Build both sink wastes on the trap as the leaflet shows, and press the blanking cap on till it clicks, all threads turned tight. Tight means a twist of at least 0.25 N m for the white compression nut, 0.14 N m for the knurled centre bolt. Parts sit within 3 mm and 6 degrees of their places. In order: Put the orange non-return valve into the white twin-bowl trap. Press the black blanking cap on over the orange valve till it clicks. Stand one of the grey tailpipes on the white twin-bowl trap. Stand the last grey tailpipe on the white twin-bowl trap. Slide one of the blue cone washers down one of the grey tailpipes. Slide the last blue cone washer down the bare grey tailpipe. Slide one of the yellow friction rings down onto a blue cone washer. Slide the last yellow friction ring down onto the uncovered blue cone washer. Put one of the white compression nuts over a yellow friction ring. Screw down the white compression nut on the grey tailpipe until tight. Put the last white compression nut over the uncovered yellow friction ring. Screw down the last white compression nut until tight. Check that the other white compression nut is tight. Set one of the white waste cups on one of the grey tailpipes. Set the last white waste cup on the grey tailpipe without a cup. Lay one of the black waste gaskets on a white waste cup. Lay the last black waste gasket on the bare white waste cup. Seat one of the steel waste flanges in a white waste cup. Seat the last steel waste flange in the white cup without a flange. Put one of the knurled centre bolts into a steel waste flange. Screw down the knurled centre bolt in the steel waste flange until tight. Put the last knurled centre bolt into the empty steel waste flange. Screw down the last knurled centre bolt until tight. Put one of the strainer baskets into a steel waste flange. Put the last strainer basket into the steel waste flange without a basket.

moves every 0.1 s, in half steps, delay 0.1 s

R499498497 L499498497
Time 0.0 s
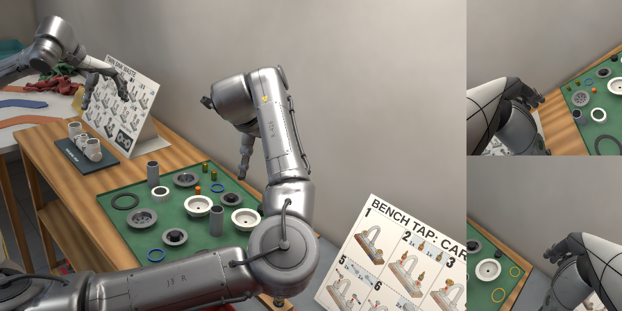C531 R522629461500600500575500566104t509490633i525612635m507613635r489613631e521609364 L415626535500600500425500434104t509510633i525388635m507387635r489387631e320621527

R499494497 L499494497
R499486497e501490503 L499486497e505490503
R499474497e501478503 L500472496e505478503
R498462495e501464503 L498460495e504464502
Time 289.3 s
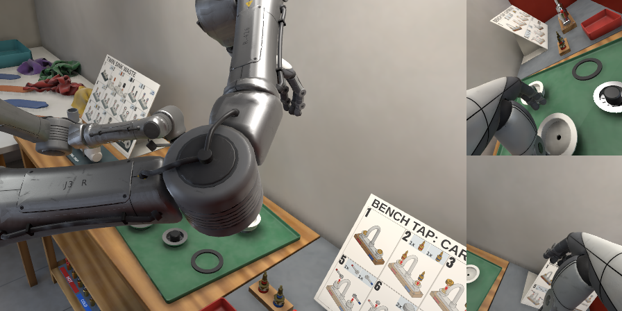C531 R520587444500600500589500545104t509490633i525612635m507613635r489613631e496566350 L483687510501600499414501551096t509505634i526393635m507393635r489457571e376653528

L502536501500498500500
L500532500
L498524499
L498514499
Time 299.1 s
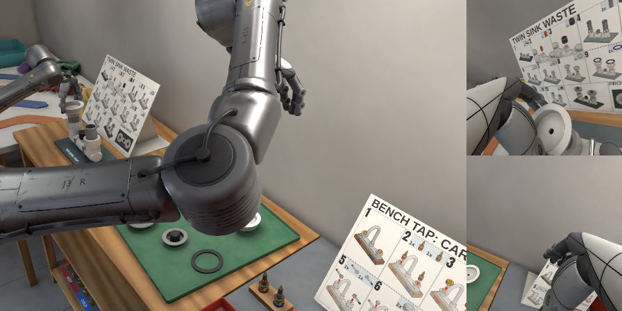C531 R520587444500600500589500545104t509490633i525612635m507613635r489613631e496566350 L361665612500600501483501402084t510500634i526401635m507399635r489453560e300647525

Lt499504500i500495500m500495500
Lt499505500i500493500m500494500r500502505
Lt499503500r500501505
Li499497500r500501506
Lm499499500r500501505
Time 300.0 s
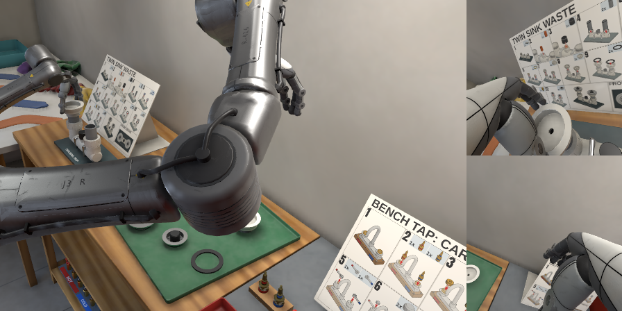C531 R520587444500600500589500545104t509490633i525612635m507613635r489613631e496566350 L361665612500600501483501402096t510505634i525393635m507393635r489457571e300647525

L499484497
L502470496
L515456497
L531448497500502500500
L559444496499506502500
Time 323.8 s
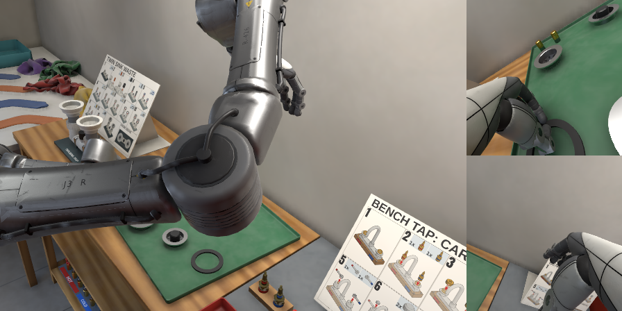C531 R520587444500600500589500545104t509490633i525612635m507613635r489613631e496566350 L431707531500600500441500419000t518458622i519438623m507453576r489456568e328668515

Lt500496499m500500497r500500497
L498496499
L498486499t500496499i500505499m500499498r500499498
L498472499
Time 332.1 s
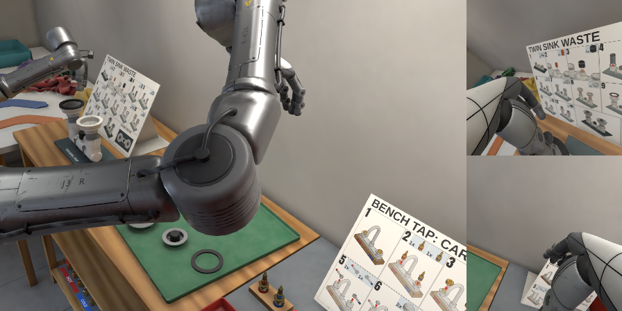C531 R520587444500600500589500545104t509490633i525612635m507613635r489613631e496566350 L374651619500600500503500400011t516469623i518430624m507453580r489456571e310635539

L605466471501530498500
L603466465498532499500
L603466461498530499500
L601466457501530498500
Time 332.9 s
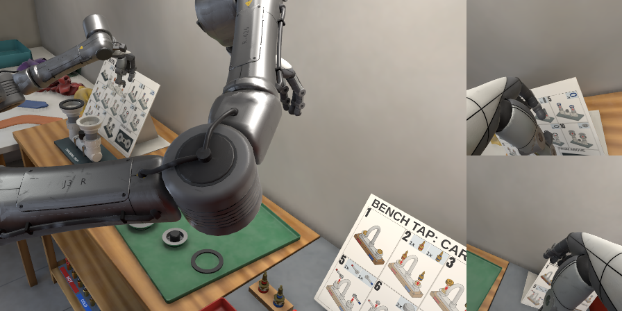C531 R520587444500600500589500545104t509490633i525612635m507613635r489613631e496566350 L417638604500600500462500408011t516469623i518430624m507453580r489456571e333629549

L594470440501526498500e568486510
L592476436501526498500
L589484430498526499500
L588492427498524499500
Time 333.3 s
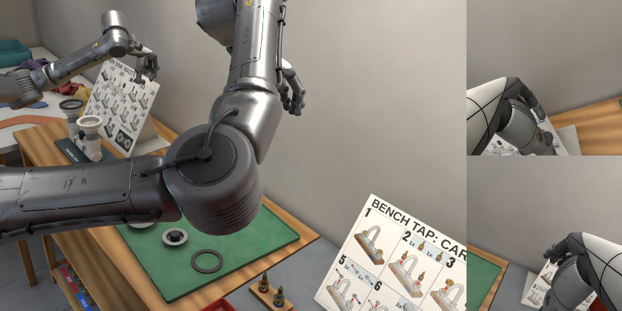C531 R520587444500600500589500545104t509490633i525612635m507613635r489613631e496566350 L438633592500600501445500416011t516469623i518430624m507453580r489456571e347626551

L586502426499524497500
L582512424499524497500
L577526421501522498500
L572534419501520498500
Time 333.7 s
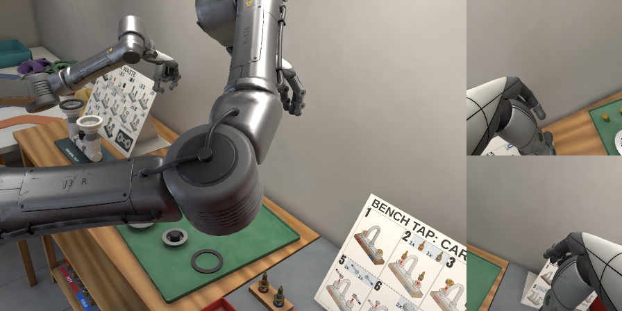C531 R520587444500600500589500545104t509490633i525612635m507613635r489613631e496566350 L456634577500600500431500427011t516469623i518430624m507453580r489456571e360628549

L567540418498520499500
L566542417498518499500
L562544416498518499500
L559544414501518498500
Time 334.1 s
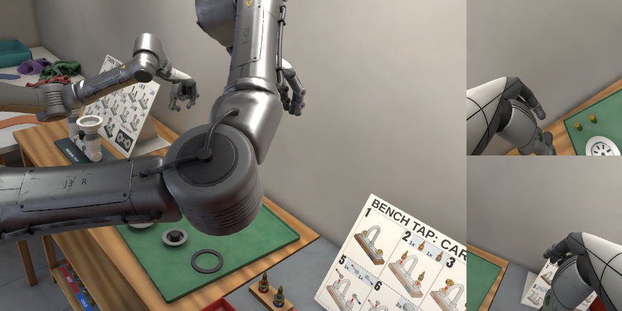C531 R520587444500600500589500545104t509490633i525612635m507613635r489613631e496566350 L470643560500600500422500437011t516469623i518430624m507453580r489456571e371633544

L555544412501516498500
L552544410499516497500
L548544408498516499500e541524468
L546546407500514500500e542522466
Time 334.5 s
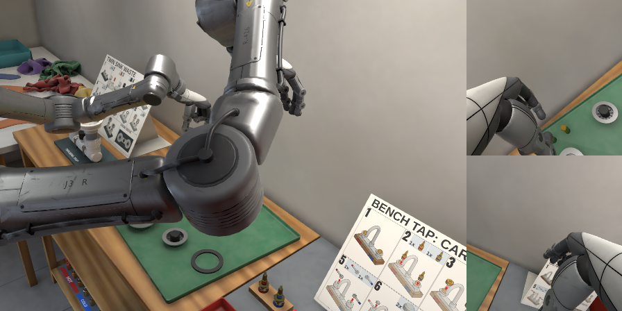C531 R520587444500600500589500545104t509490633i525612635m507613635r489613631e496566350 L482653541500600500415500447011t516469623i518430624m507453580r489456571e379640537

L543546405500514500500
L539544403498514499500
L535542403499514497500
L534544400501512498500
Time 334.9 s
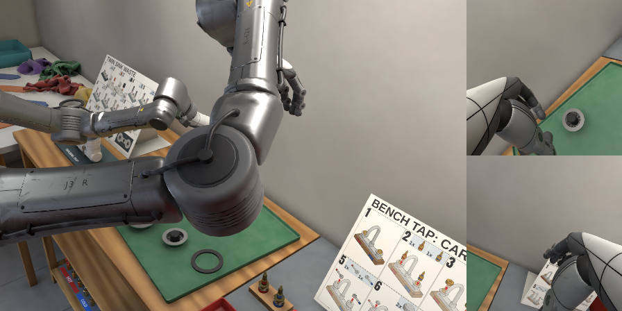C531 R520587444500600500589500545104t509490633i525612635m507613635r489613631e496566350 L492663522500600500410500456011t516469623i518430624m507453580r489456571e387645530

L530546400500512500500
L526544398498512499500
L522544398498510499500
L517544398500510500500e527520451
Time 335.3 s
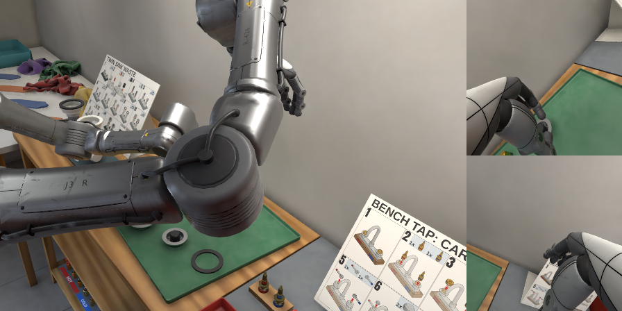C531 R520587443500600500589500545104t509490633i525612635m507613635r489613631e496566350 L498673500500600500407500464011t516469623i518430624m507453580r489456571e394651519

L513544398501510498500e524520452
L510544398499508497500e522522448
L507546399498508499500
L504544404500508500500
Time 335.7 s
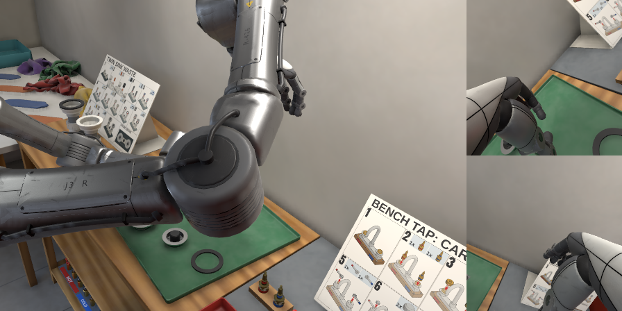C531 R520587443500600500589500545104t509490633i525612635m507613635r489613631e496566350 L502682479500600500405500470011t516469623i518430624m507453580r489456571e399656509

L500540416500506500500
L498536433498504499500
L498530458
L497526480
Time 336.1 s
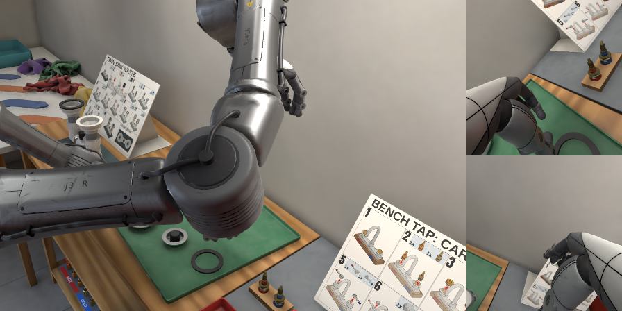C531 R520587443500600500589500545104t509490633i525612635m507613635r489613631e496566350 L502691463500600500403500474011t516469623i518430624m507453580r489456571e401660498

L497516494
hold
hold
hold
hold
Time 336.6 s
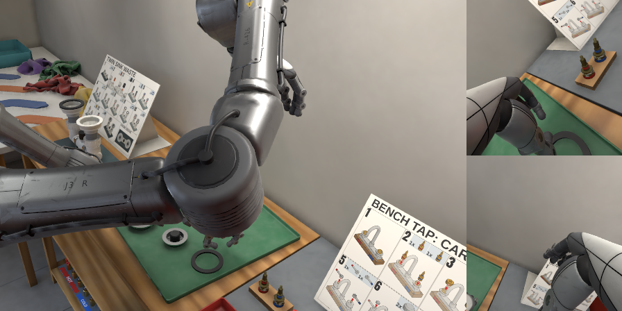C531 R520587443500600500589500545104t509490633i525612635m507613635r489613631e496566350 L502694461500600499403500474011t516469623i518430624m507453580r489456571e401661496

hold
L495498504
hold
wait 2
L497510501
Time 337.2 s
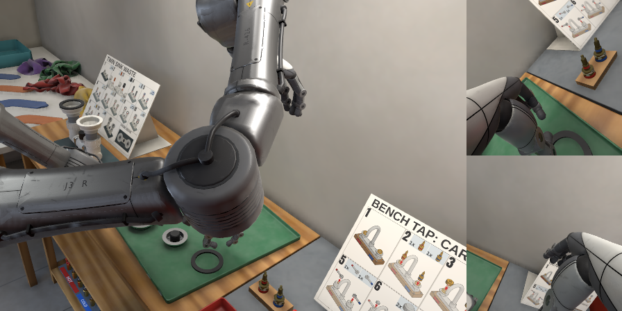C531 R520587443500600500589500545104t509490633i525612635m507613635r489613631e496566350 L502694461500600499403500474011t516469623i518430624m507453580r489456571e400661496

L499522502
L499534502
L497540501e494504499
L497540501
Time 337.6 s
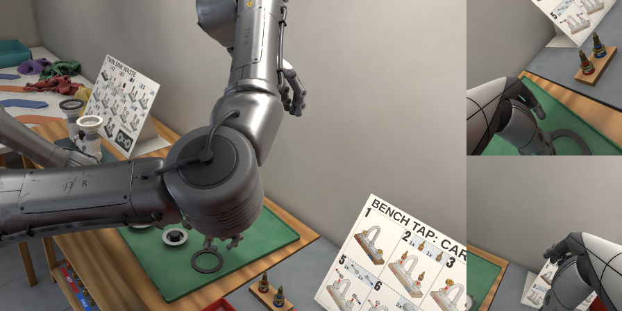C531 R520587443500600500589500545104t509490633i525612635m507613635r489613631e496566350 L502698462500600500403500474011t516469623i518430624m507453580r489456571e399662496

L497532501
L497522501
L497514501
L497506501
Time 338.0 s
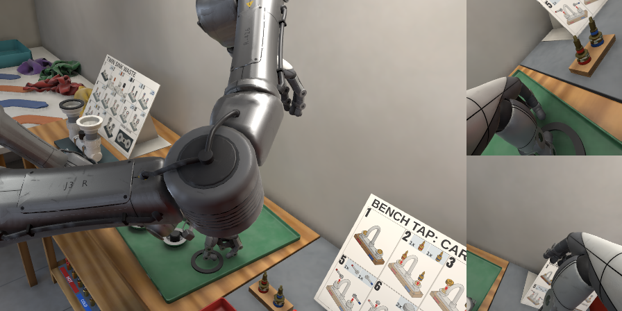C531 R520587443500600500589500545104t509490633i525612635m507613635r489613631e496566350 L502706462500600500403500474011t516469623i518430624m507453580r489456571e398664495

L497502501
L497500501
hold
Lt501497500i500502500
Lt501494500i500505500
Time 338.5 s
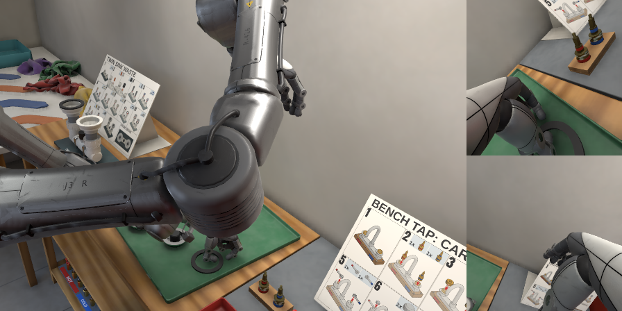C531 R520587443500600500589500545104t509490633i525612635m507613635r489613631e496566350 L502707462500600499403500474011t516469623i518430624m507453580r489456571e398664495

hold
Lt501494500i500505500
Lt501494500i501505500
Lt501494500i501505500
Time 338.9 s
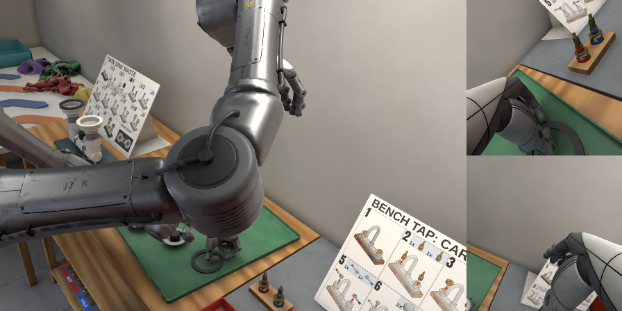C531 R520587443500600500589500545104t509490633i525612635m507613635r489613631e496566350 L502707462500600499403500474002t518462623i518435624m507453580r489456571e398664495

Lt501494500i501505500
Lt500498499i500501500
Lt500496498i500503498m500500498r500500498
Lt500496498i500504498m500500496r500500497
Lt501495498i501505498r500500497
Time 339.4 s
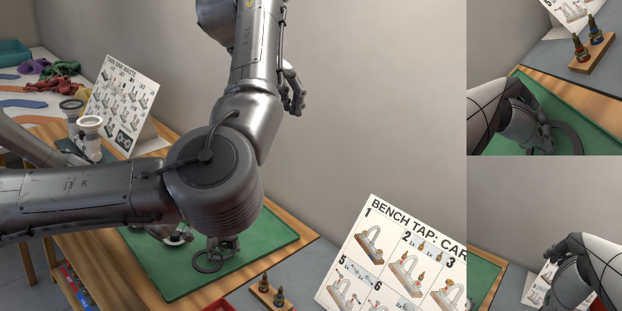C531 R520587443500600500589500545104t509490633i525612635m507613635r489613631e496566350 L502707462500600499403500474000t518458622i519438624m507453579r489456570e398664495

Lm500500497r500500497
Lm500500497r500500497
Lm500500497r500500497
hold
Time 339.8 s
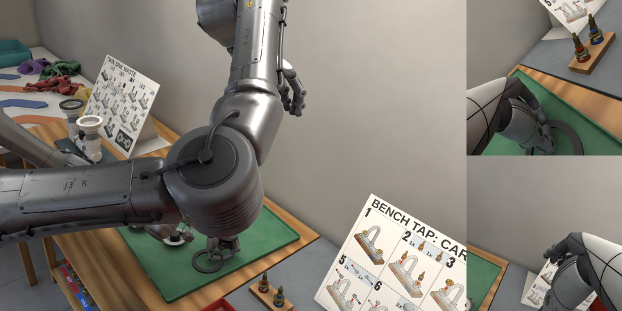C531 R520587443500600500589500545104t509490633i525612635m507613635r489613631e496566350 L502707462500600499403500474000t518458622i519438624m507453575r489456566e398664495

L497498501m500500497r500499498
L497486501
L497472501503500499500
L495454504
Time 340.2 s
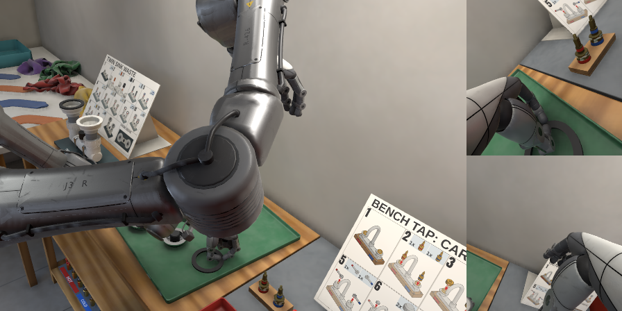C531 R520587443500600500589500545104t509490633i525612635m507613635r489613631e496566350 L502706462500600500403500474000t518458622i519438624m507453571r489455564e398664495

L491440516
L483432539
L474434563499498502500e489480553
L464446583e476482564
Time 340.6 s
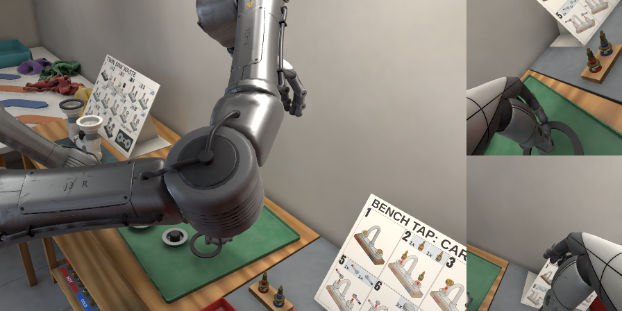C531 R520587443500600500589500545104t509490633i525612635m507613635r489613631e496566350 L500693467501600501404501474000t518458622i519439624m507453571r489455564e398662499

L457458595499498502500e462484566
L451468598500496500500e451488564
L446468598
L444470595501496503500
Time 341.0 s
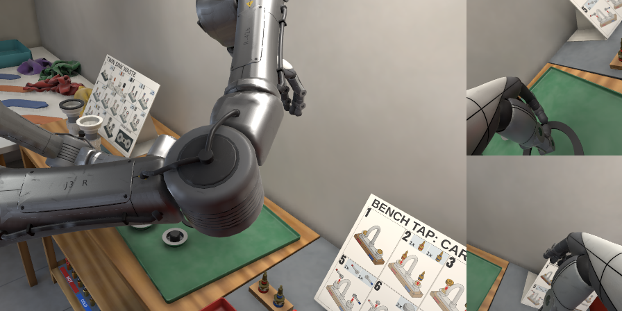C531 R520587444500600500589500545104t509490633i525612635m507613635r489613631e496566350 L491685487501600500404501471000t518458622i519439624m507453571r489455564e390659512

L443468592501496503500
L439470590499496502500
L438468589500496500500
L436468588500496500500e436470554
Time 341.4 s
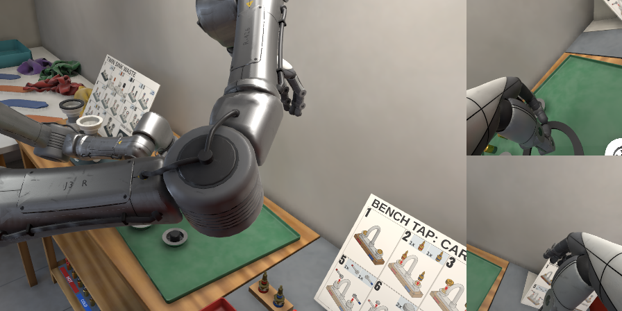C531 R520587443500600500589500545104t509490633i525612635m507613635r489613631e496566350 L479679506501600500405501469000t518458622i519439624m507453571r489455564e377656524

L435466585500496500500
L432466583502496501500
L431466581501496503500
L429466580499496502500
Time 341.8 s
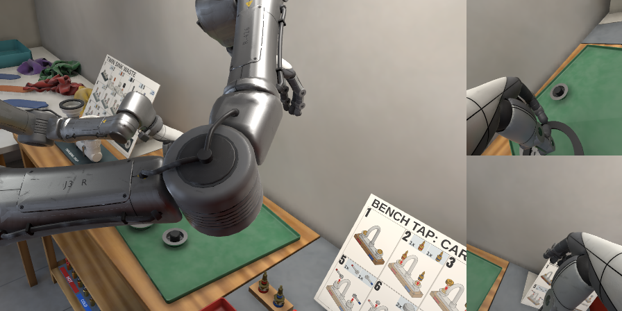C531 R520587444500600500589500545104t509490633i525612635m507613635r489613631e496566350 L465672524501600501406501466000t518458622i519439624m507453571r489455564e361650535

L427464579499496502500
L426464576500496500500
L425464575500496500500
L423466574502494501500
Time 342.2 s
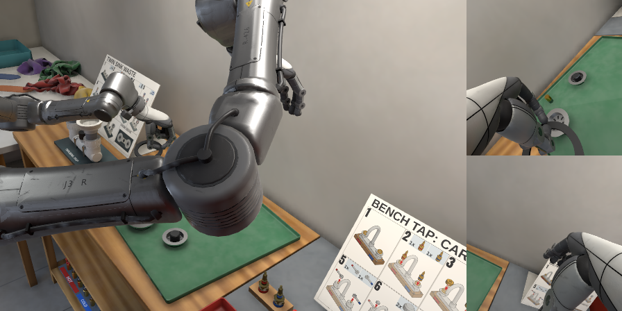C531 R520587444500600500589500545104t509490633i525612635m507613635r489613631e496566350 L450665541501600500407501464000t518458622i519439624m507453571r489455564e344643542

L422466571
L422470571499496502500
L418472571499494502500
L416478570
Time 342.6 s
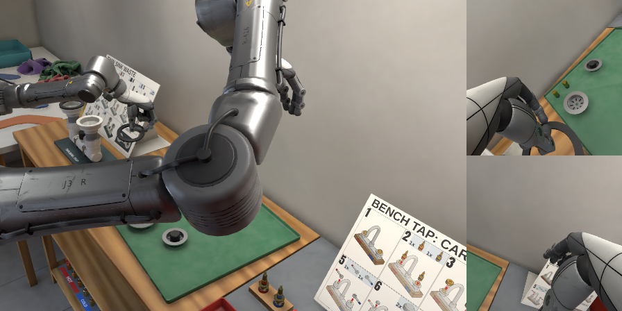C531 R520587444500600500589500545104t509490633i525612635m507613635r489613631e496566350 L434659556500600500408500461000t518458622i519439624m507453571r489455564e327633546

L413482567502496501500
L412488566500494500500
L408492564
L408496559502496501500
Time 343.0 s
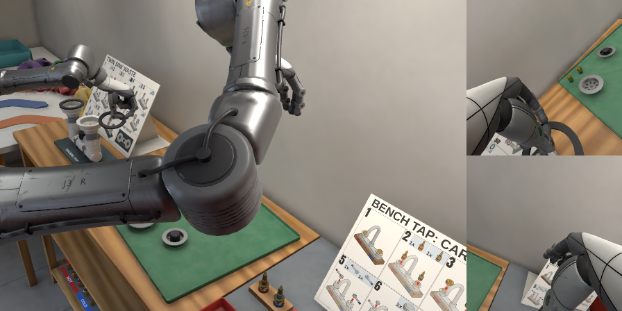C531 R520586444500600500589500545104t509490633i525612635m507613635r489613631e496566350 L416656571501600500410501457000t518458622i519439624m507453571r489455564e309623544

L411498554501496503500
L423500545501496503500
L436504533500496500500
L460512519
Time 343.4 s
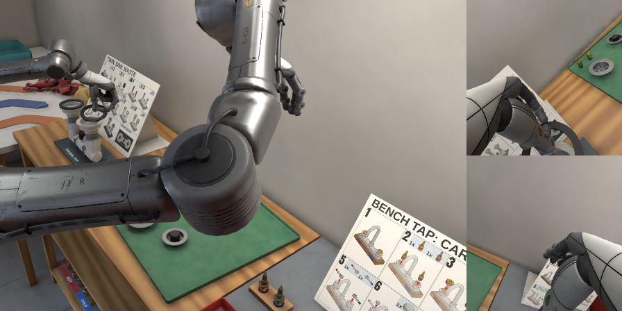C531 R520586444500600500589500545104t509490633i525612635m507613635r489613631e496566350 L398656582501600500411501455000t518458622i519439624m507453571r489455564e295618539

L479516509501498503500
L493512501
hold
L497498496
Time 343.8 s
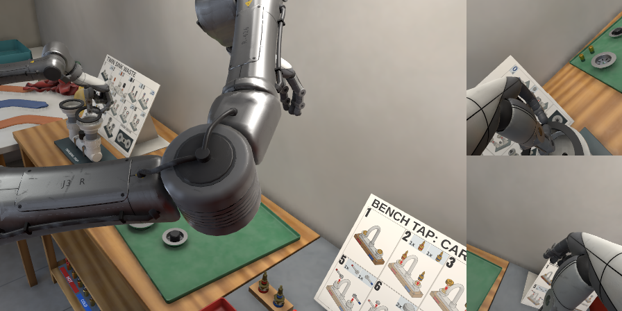C531 R520587444500600500589500545104t509490633i525612635m507613635r489613631e496566350 L394659585500600500411500454000t518458622i519439624m507453571r489455564e292619537

hold
hold
L501500494
L502504492
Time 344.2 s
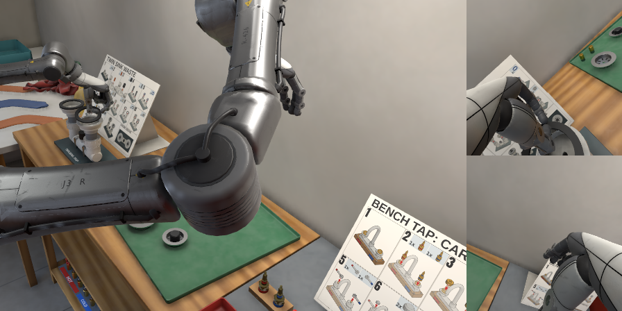C531 R520586444500600500589500545104t509490633i525612635m507613635r489613631e496566350 L394659584500600500411500454000t518458622i519439624m507453571r489455564e292619537

L500506491
L498506495
L499508497
L499508497
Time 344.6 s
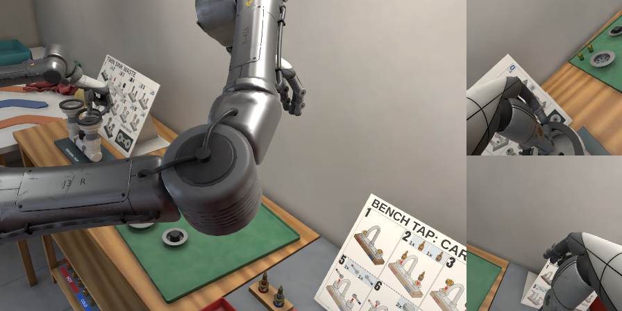C531 R520587444500600500589500545104t509490633i525612635m507613635r489613631e496566350 L394661584500600500411500454000t518458622i519439624m507453571r489455564e292620536

L499508497
L499508497
L499508497
L499506497
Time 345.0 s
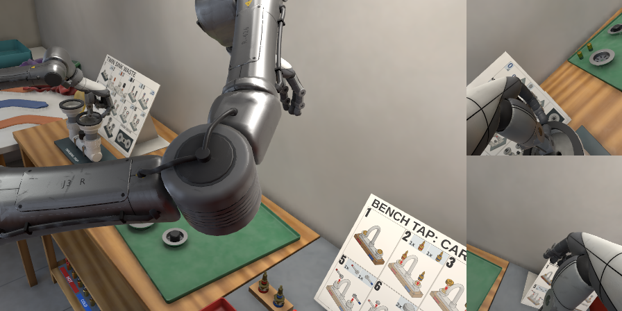C531 R520587444500600500589500545104t509490633i525612635m507613635r489613631e496566350 L395663584500600500411500454000t518458622i519439624m507453571r489455564e292621536

L497502496
hold
L499498497
L499498497
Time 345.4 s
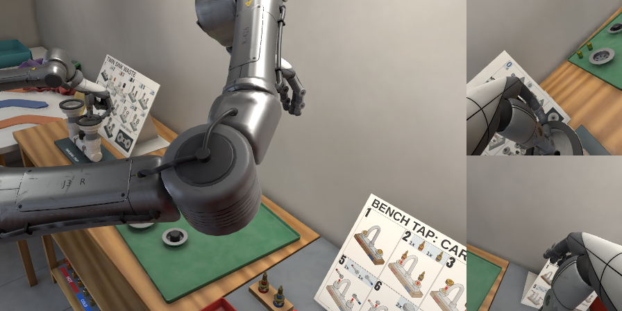C531 R520587444500600500589500545104t509490633i525612635m507613635r489613631e496566350 L394664584500600500411500454000t518458622i519439624m507453571r489455564e292622536

hold
hold
L498498495
L499498493
hold
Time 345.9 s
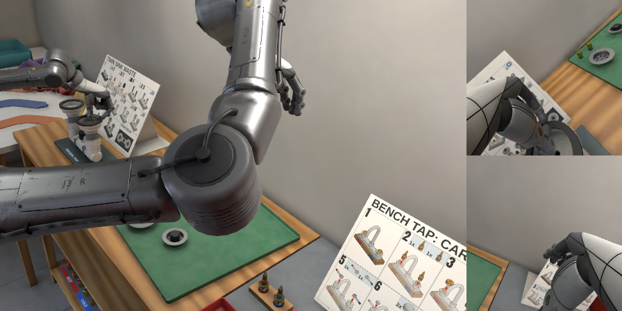C531 R520587444500600500589500545104t509490633i525612635m507613635r489613631e496566350 L394664584500600500411500454000t518458622i519439624m507453571r489455564e292622536

hold
hold
Lt501497500i500503499
Lt500499500i500501500
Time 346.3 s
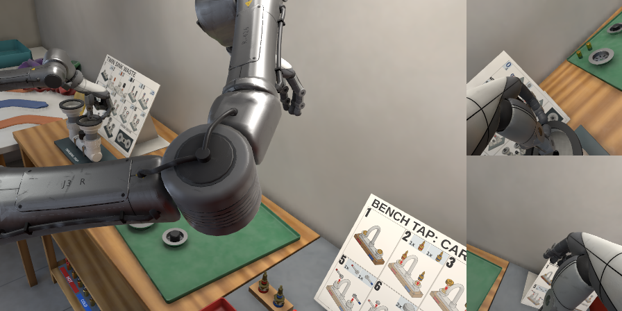C531 R520587444500600500589500545104t509490633i525612635m507613635r489613631e496566350 L395664583500600500411500454000t518458622i519438624m507453571r489455564e292622535

Lt500501500i500499500
hold
Lt500502500i500498500
Lt500502500i500498500
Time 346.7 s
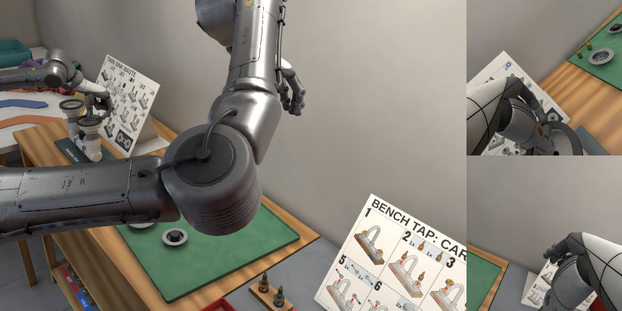C531 R520587444500600500589500545104t509490633i525612635m507613635r489613631e496566350 L395664583500600500411500454000t518459623i519438624m507453571r489455564e292622535

Lt499505500i499496500
Lt499508500i499493500m500500504r500501503
Lt499508500m500500506r500501505
Lm500500507r500501506
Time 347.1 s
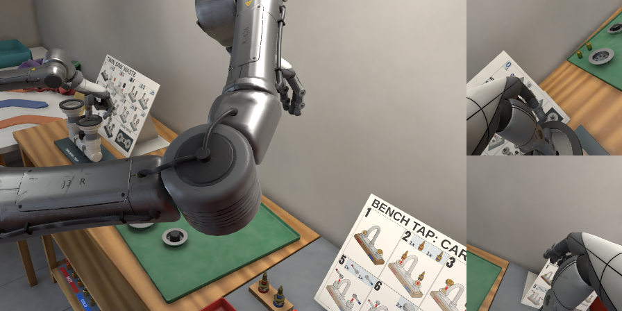C531 R520587444500600500589500545104t509490633i525612635m507613635r489613631e496566350 L395664583500600500411500454006t517465623i518432624m507453573r489456565e292622535

hold
Lm499500503
Lr500500501
Lr500500501
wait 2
L499484497
